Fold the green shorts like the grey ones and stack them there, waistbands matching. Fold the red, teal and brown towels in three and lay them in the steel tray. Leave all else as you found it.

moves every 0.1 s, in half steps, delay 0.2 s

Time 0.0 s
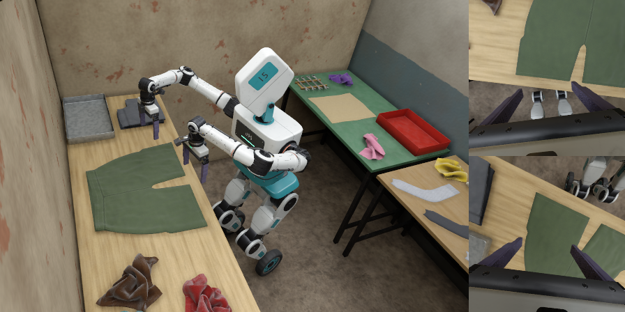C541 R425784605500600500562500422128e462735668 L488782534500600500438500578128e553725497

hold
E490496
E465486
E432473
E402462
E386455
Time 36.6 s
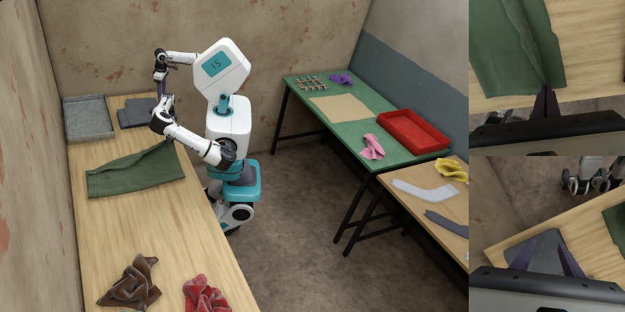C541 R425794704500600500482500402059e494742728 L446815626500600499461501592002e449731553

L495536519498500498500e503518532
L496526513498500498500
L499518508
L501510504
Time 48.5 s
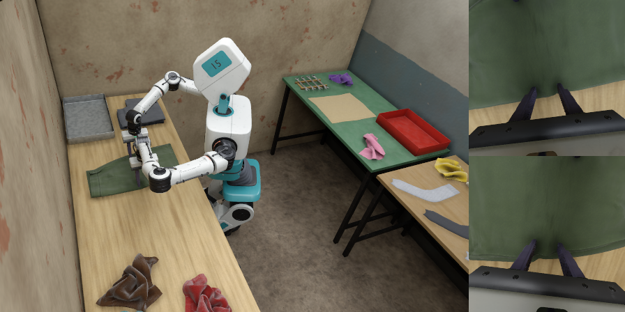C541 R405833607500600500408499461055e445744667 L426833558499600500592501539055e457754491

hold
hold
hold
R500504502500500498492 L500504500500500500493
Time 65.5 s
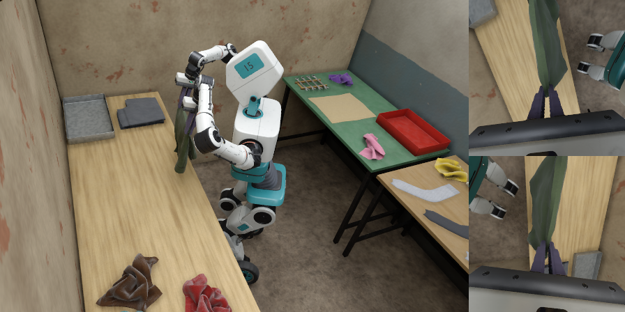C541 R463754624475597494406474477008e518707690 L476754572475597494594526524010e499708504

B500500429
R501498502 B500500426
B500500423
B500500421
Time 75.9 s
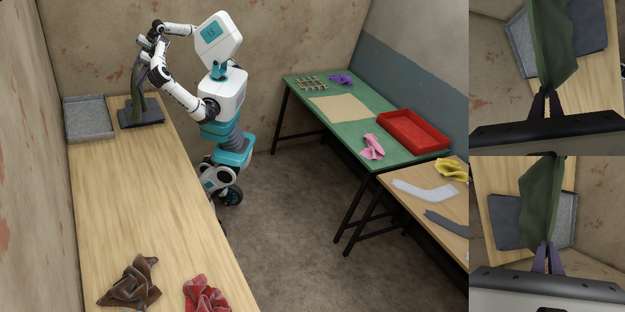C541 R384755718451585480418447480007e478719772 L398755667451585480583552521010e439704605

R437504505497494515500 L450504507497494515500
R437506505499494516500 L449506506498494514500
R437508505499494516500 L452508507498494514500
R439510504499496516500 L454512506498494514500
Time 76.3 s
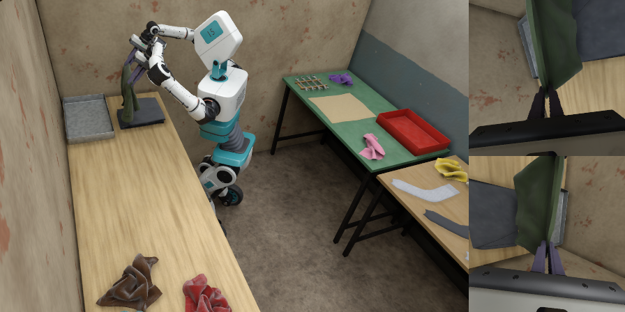C541 R370756719443579475425438477007e473724770 L387756669443578475575562523010e438704610

R442516505498496514500 L454518506498496514500e492506520
R448520504498496514500 L458520506500496513500
R456522502499498512500 L466522504499496512500
R465520502500498509500 L472522503500498509500
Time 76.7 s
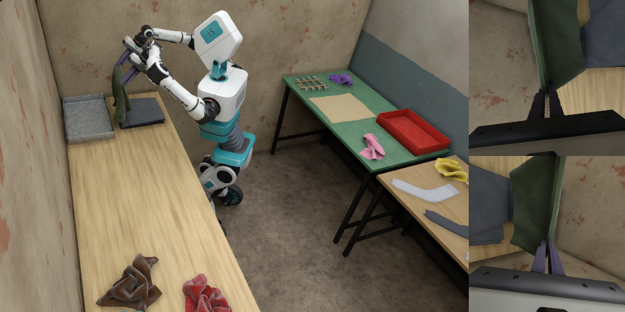C541 R357759720436572472433431475007e468730767 L376759670436572472567570525010e436706615

R471518501499498507500 L478520500499498507500e487518505
R480514501499500507500 L486516498500498504500
R487510500500500504500 L491510500
R494502501 L496504500501500502500
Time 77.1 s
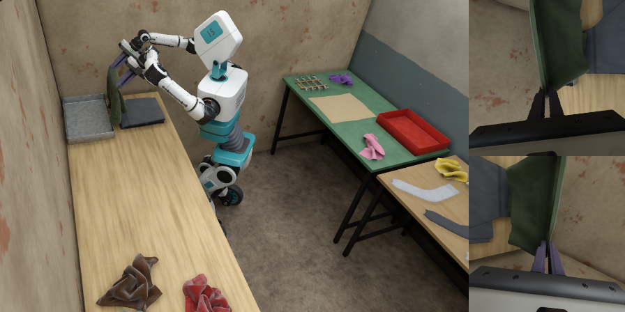C541 R350764720433568471437426474007e465735764 L370764671432568471562574526010e433709618

hold
hold
hold
hold
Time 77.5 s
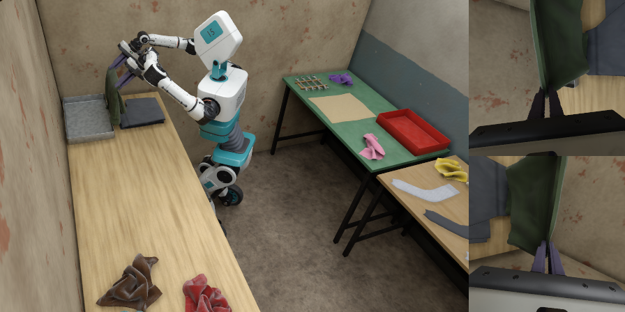C541 R349765720432567471438426474007e464736764 L369765671432567471561574526010e432710618

hold
hold
hold
hold
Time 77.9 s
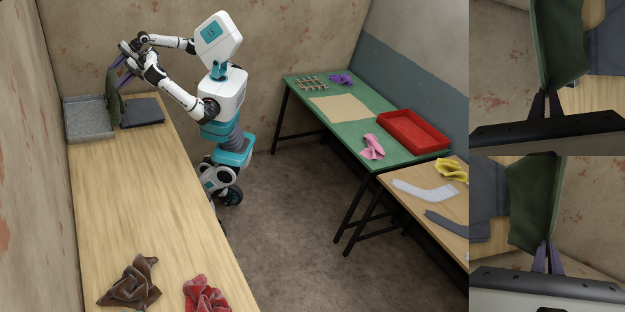C541 R349765720432567471438426474007e464736764 L369765671432567471562574527010e432710618

hold
hold
hold
hold
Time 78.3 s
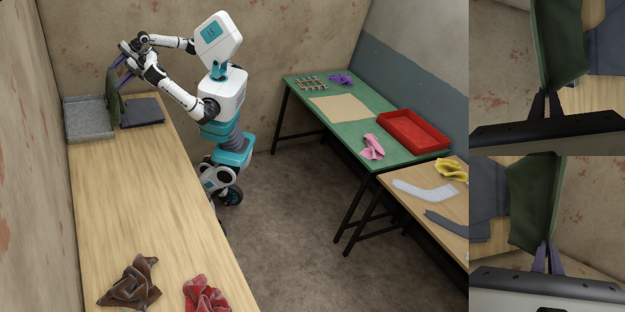C541 R349765720432567471438426474007e464736764 L369765671432567471562574527010e432710618

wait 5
R504502503 L504502500
R509506504 L511504504
R515508508e510492520 L516508505
R519512511 L520512508499500498500
R523514511502500499500 L525516510
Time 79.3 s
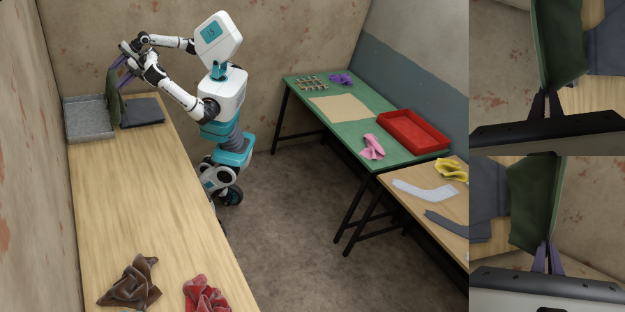C541 R349766720432567471438426474007e465736765 L370765671432567471561574527010e432710618

R527520513501500497500 L528520511
R529522512501500497500 L528524511501500497500
R529526512501500497500 L528524511
R526526511501500497500 L526526511501500497500
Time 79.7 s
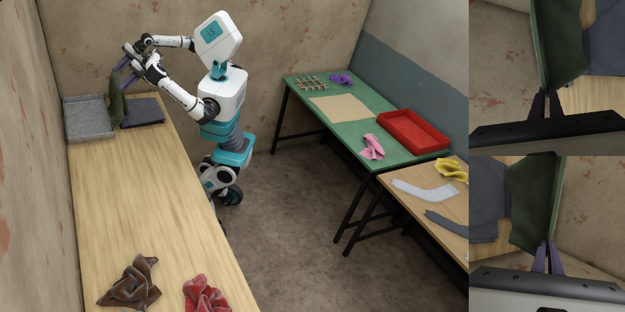C541 R354769722432568471438426473007e468735771 L375769673432567471562574526010e432710620

R524528512501500497500 L526528511501500497500
R524530512501500497500 L525530510501500497500
R523528511503500496500 L524528508501498497500
R525526510 L525526510503498496500
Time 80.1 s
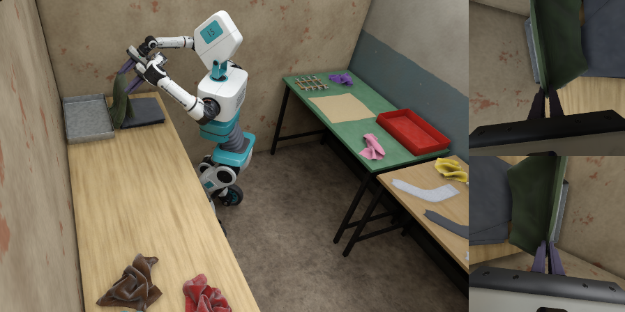C541 R360775725434569472436428473007e472737777 L381775676433569472564572527010e431712622

R526526511501500497500 L525526510502500495500
R526526511500500496500 L526526511
R527526513503500496500 L528526511501500497500e501502515
R529526512503500496500 L528526511501500497500e501502515
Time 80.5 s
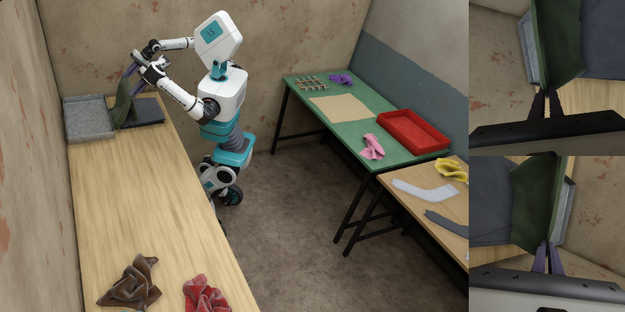C541 R366781727435571472435429472007e475738782 L387781678435571472565570528010e430713624

R529524512 L528524511503500496500e498504514
R526524511503500496500 L528524511502500495500e498506514
R526526511502500495500 L528526511
R527524513502500495500 L528526511501500497500
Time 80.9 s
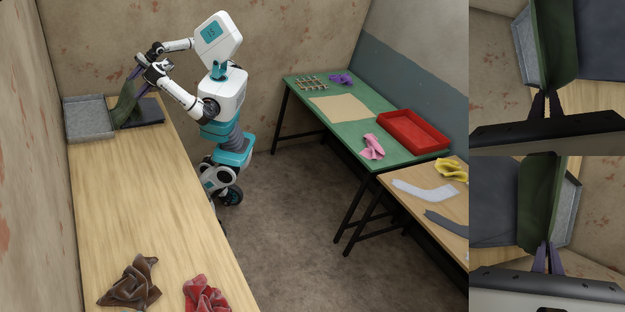C541 R372787730437573473433431472007e479739786 L393787681437573473567569529010e430714627

R527526513 L527524513502500495500
R526526511503500496500 L529524512502500495500
R526526511502500495500 L528526511502500495500
R526526511502500495500 L527526509
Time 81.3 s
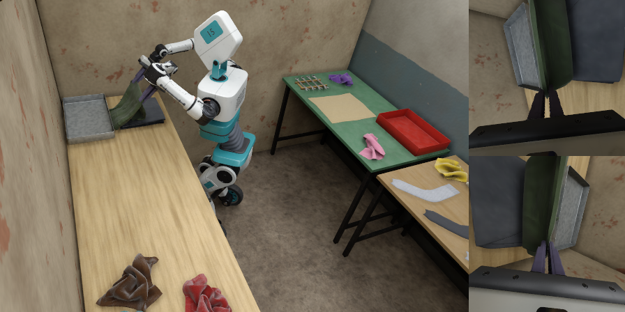C541 R378793732439575474431434471007e483740790 L399793683439575474569566529010e430716631

R528526511 L526526511503500496500
R527526513503500496500e517498512 L526526511502500495500
R526526511502500495500 L528526511502498495500
R526524511502500495500 L527524509502500495500
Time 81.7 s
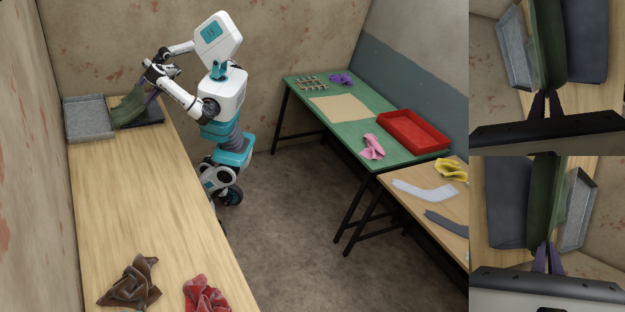C541 R384799735441577475429436470007e486742793 L404798686441577475571564530010e429718634

R526524511502500495500 L525524510502500495500
R522522509503500496500 L522522509
R518518509503500496500 L518518509501500497500
R513514507 L514512506501500497500e502500508
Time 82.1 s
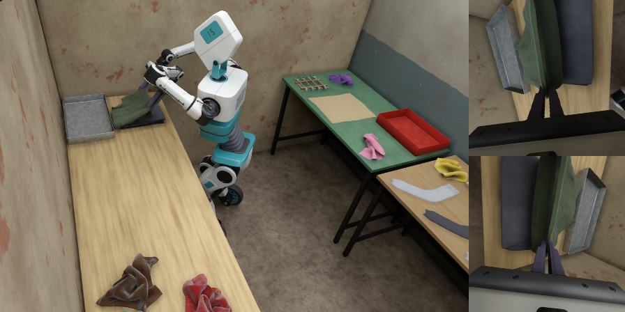C541 R389804737444579476427439469007e489742795 L410804688444580476573561531010e428721638

R509510504501500497500 L508508503
R505504502 L505504502502500499500
hold
hold
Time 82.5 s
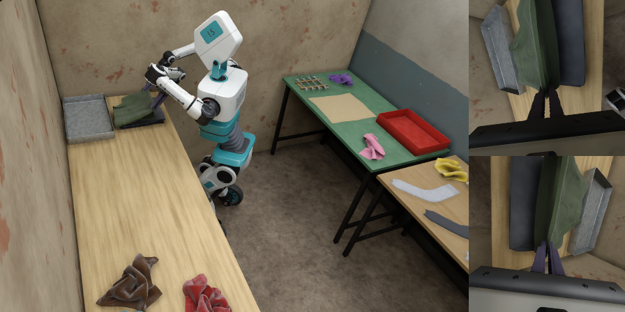C541 R393807739446581477426441468007e491743796 L413807690445580476574560532010e429722640

L499500498
hold
hold
R504504503 L504504503499500498500
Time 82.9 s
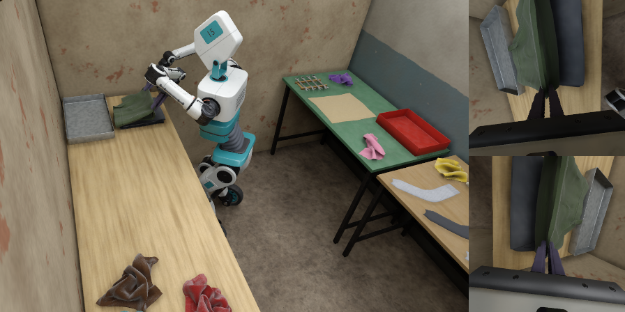C541 R393808739446581477426441468007e491743796 L413807690446581477574559532010e429722640

R506508504 L508508503
R510514506501500497500 L512512505501500497500
R515516508502500495500 L515516508503500496500
R519520511 L518520509
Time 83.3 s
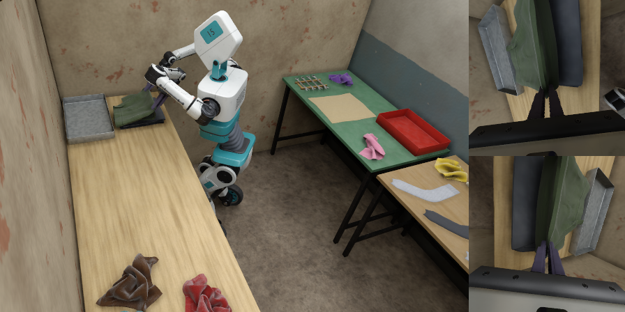C541 R394809739446581477425441468007e491743797 L415809690446581477575558532010e428723641

R519522511503500496500 L521522510501500497500
R519522511 L521522510500500496500
R518522509501500497500 L518520509502500495500
R520522508501500497500 L518520509
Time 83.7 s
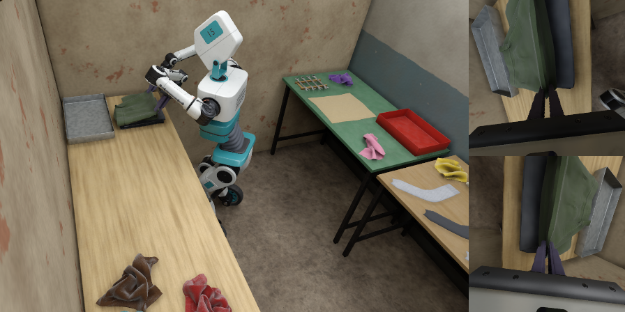C541 R398813741449583478424444467007e493745798 L419813692448583478576556532010e428725643

R520520508501500497500 L520522508501500497500
R518520509501500497500 L520520508501500497500
R517518507501500497500 L517518507
R514514506 L513514504
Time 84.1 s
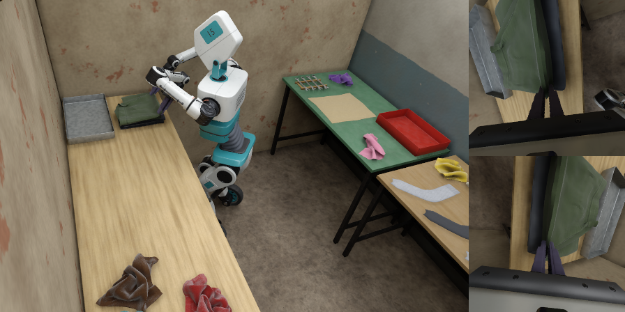C541 R402818743450584478423446467007e495746800 L423818694450584479577554533010e428728647

R509510504 L509510504
R505506502502500499500
R503502501
L502500499502500499500
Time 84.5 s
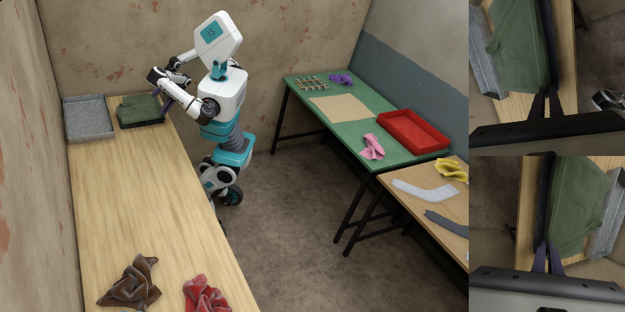C541 R404821744451584479422446467007e497748801 L425821695451584479578554533010e428730649

L502500499
hold
hold
R504502503 L503502501
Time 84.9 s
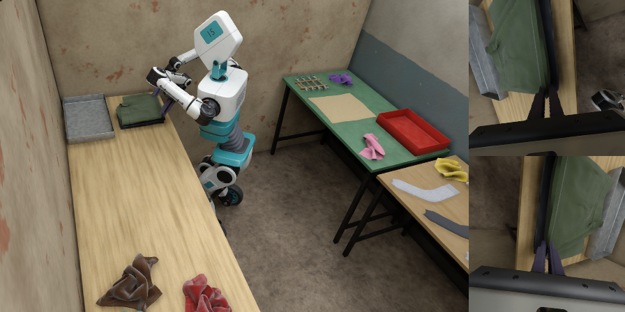C541 R405821744451585479422447467007e497748801 L425821695451585480578553533010e428730649

R506504504 L506504504
R506504504 L508504503
R504502504500500500513 L505502502500500500510
R504500503
R504498503499500498528 L503498501499500498525
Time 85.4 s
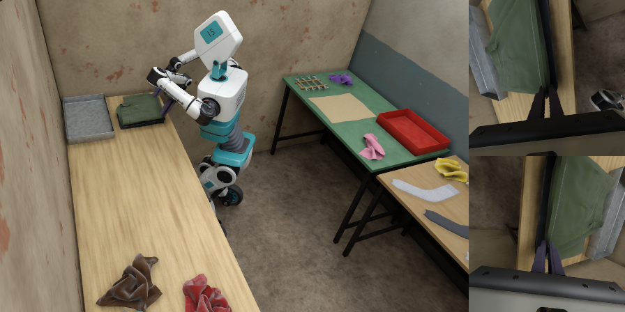C541 R405821745451585479422447467007e498748801 L426821696451585479578553533010e429730650

R505496502501500497500 L505496502501500497500
R507494501503500496522 L508494503503500496516
R508490503503500496500 L509490504
R509488504503500496505 L510488506500500496505e504490500
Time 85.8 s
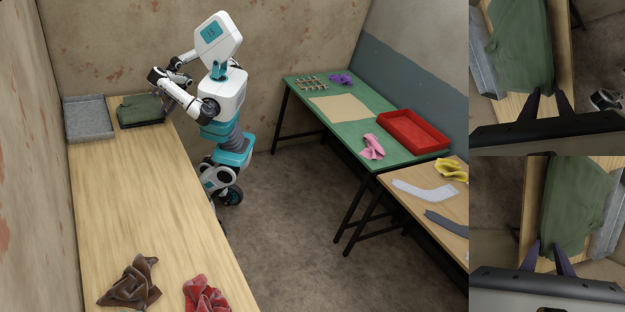C541 R407821745452585479422447467035e499748802 L427821696452585479578553533035e429730650

R511488504500500496500 L509488504502500495500
R508488503500500496500 L508486503503500496500
R504482503504500494500e496484496 L507484501502500495500
R500476500504500491500e488476490 L505478502502500495500
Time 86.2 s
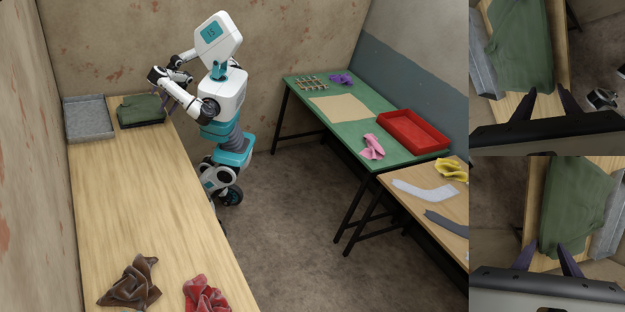C541 R409819746454587480420450466055e500746802 L429819697454587481580550534055e429729649

R501466497505500488500e481472485 L504466498504500491500
R500454496506500486500e477468480 L504454494505500488500
R497448486505500488500 L505446484507498483500
R494450479506498495496 L506446472508498480500
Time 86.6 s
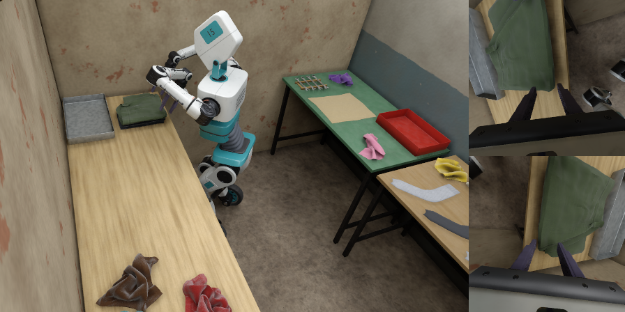C541 R409815746459589482418455465055e497742800 L430815697457589482582546535055e428726645

R487460471506496499500 L504452455509496482500
R482470464508494503492 L504464442508494485500
R478478462509492504500 L502472434507494487500
R476484461509492504496 L501476432506494490500
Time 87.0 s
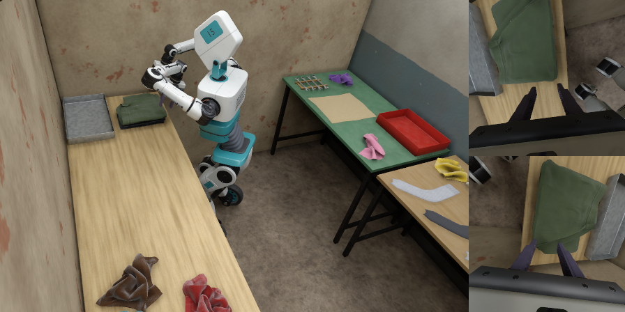C541 R408803742465593486416462461051e492736795 L432802691471595488587531539055e425723630

R475486459511492504500 L502480429504492491500e505498412
R475488459511492504496 L501484430504492491500e510502414
R475490459511490504500 L500486428502492490500
R473492460511490504495 L500486428503492492500
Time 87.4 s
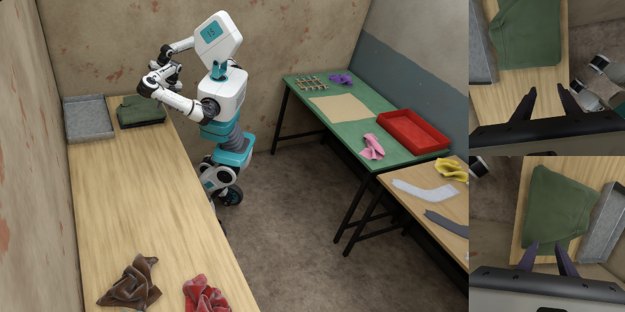C541 R403799733463593491419464454043e484732788 L432796676480598492587522545055e425723609

R472492458512492505500 L500488428503492492500
R475494459512492505497e471484456 L501490428503494492500
R477498464509492504500e475486459 L501490436504494494500
R480500470508492503500 L500492446502494495500
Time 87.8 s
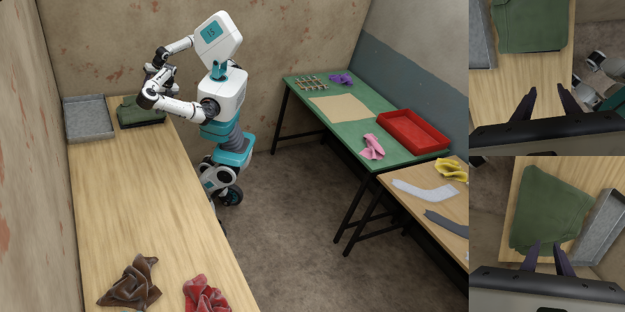C541 R397797724461592497424466445034e476729778 L432793660486599495585514550055e428727590

R486500476505494502500 L500496460500496496500
R490500485503498501500 L500498473500496496500
R496500493 L500498487
R499500498
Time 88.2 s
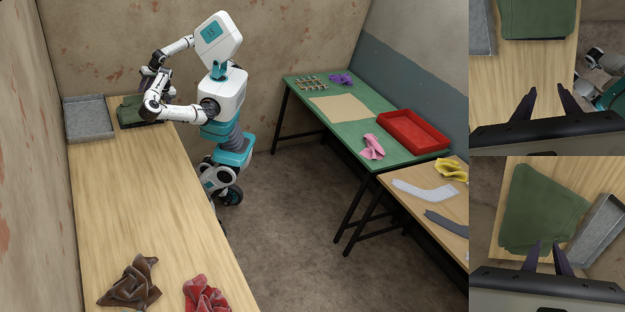C541 R392796717459591500428468439031e471727770 L432792648491600497584509554055e434731575

L500500500
hold
R499500498500498500496
R493502495501496502500
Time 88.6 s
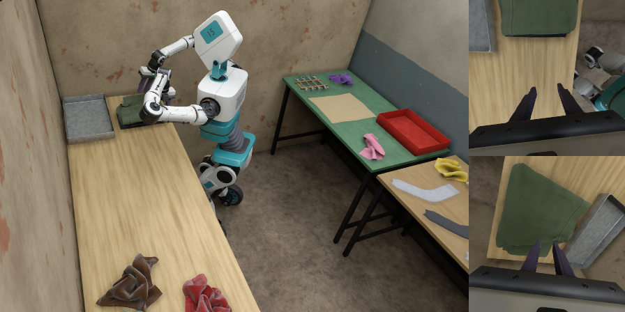C541 R392796716459591501428468439031e471727769 L432791646492600496583509555055e434732574

R485504488501492502488
R476508479501488502500
R469512471501482502479
R463516467502478504500
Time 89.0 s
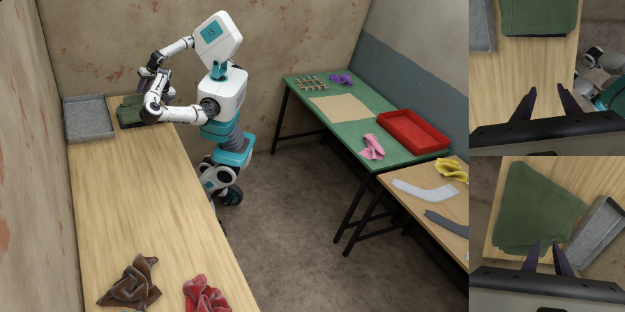C541 R389797714459591499431468435023e470728768 L432791646492600496583509555055e434732574

R458520465503474505496
R458522465503472505500
R462524470505474506495
R465524475508474507500
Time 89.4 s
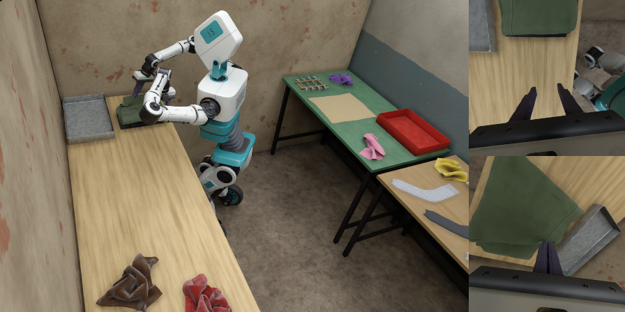C541 R381801706457590493444468423002e465733763 L432791646492600496583509555055e434732574

R467526479510474506500
R469528484510474506500
R471530488512474505500
R475530490512474505500
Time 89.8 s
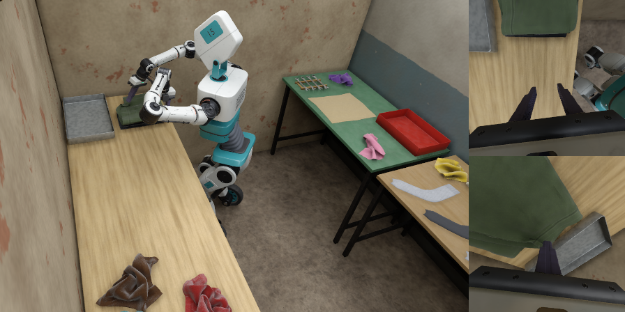C541 R373807701455589490462471412000e460739757 L432791646492600496583509555055e434732574

R478530491513474504500
R481530494512478505500
R486526494509480504500
R491520496508486503500
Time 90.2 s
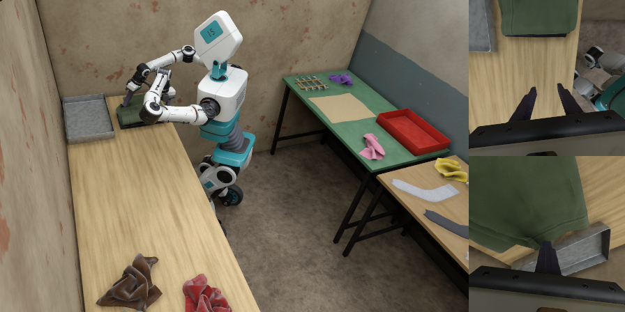C541 R368813699454588489482479404000e458744753 L432791646492600496583509555055e434732574

R494512496505490502500
R499508498
hold
R500500500
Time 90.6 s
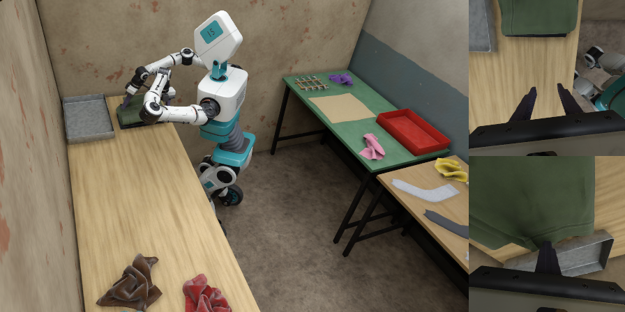C541 R366817698454588489491484402000e456747750 L432791646492600496583509555055e434732574

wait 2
R498502501
R497504499
R495508498
R491510500
